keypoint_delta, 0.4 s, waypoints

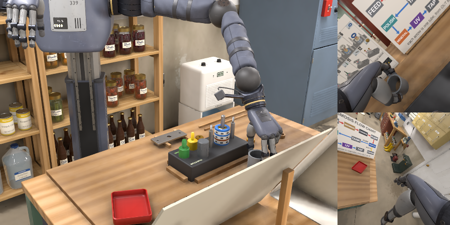R -340 221 991, 0 100 0, 4 0 -100, 96, tips 15 -12 123, 21 106 124, 4 106 125, -13 107 122, -28 104 102. L 254 549 953, 0 100 0, -40 0 92, 49, tips 16 -13 124, 24 -77 126, 7 -77 125, -10 -43 56, -22 -41 51. Base. Camera 1445, 0 40 92, 100 0 0

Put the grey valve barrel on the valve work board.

R500500500t500500500 L500474500496500510503501493t500504500i500495500m500495500r500501500l501500501 B500500500
